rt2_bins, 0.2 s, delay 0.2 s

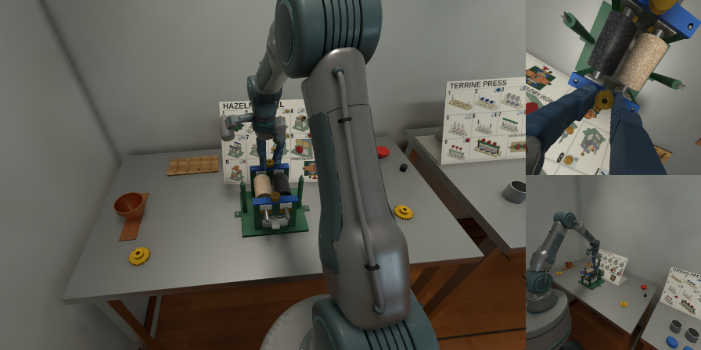R 588 88 158, -1 0 -100, -21 98 0, 27. Base. Camera -80 147 713, 74 -6 -67, -9 -100 -2

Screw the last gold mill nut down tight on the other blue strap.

0 132 126 128 127 127 40 255 128 128 128
